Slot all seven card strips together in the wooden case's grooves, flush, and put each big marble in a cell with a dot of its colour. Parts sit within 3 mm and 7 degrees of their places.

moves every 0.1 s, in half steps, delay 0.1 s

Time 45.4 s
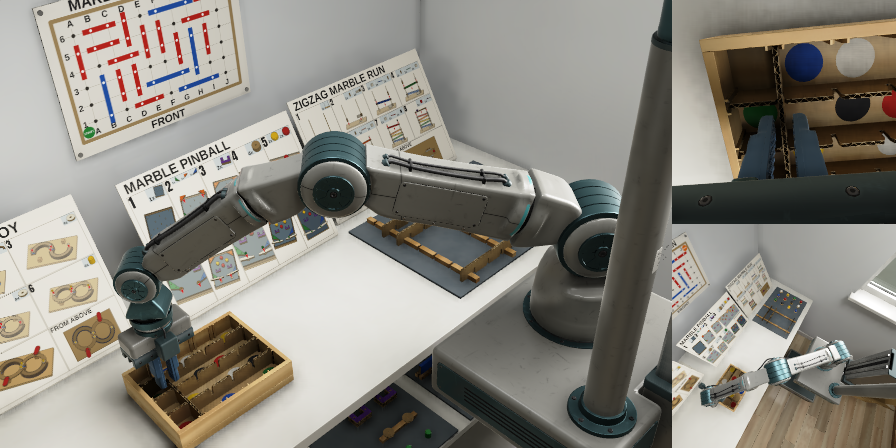C534 R415729479500600502574499568017e492627474

R569466567500474500500
R579482575500470500500
R580492576500470500500
R580496576500470500500
R580498576501470498500
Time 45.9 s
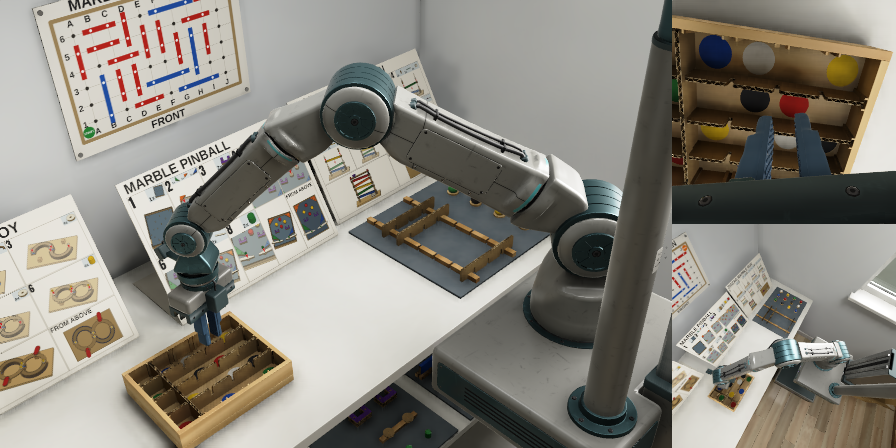C534 R436724499499600501553499585017e503608488

R580498576499470497500
R582498577498470499500
R581498579500470500500
R581498579501470498500
R580500576501468498500
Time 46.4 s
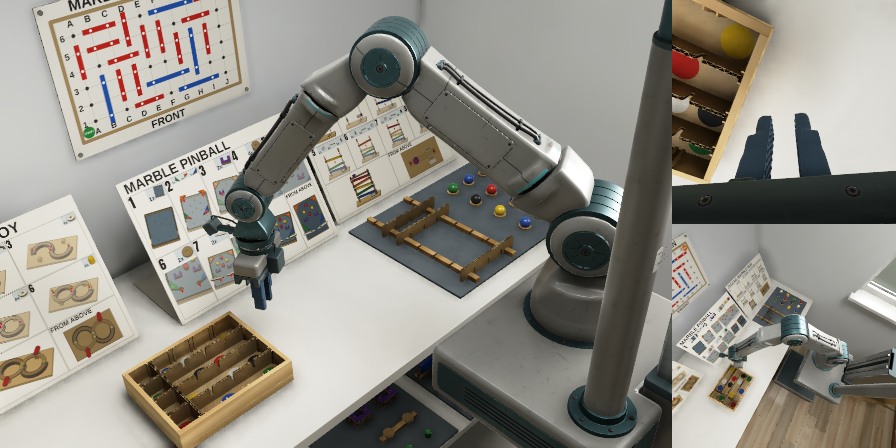C534 R458724520500600501526499596017e515599503

R582498577500468500500
R582498577500470500500
R579498578500470500500
R579500578500470500500
R581498579500470500500
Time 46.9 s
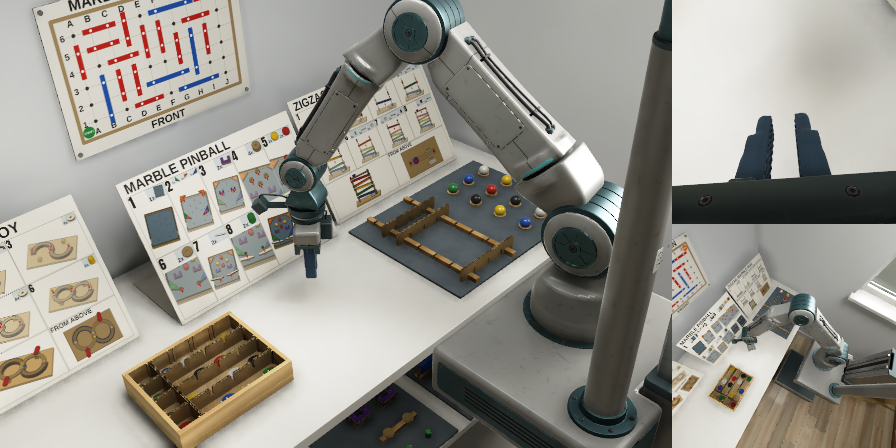C534 R480723541499600501497499600017e529595519

R580498576500470500500
R580498576501470498500
R580498576501470498500
R582498577500470500500
R582498577500470500500
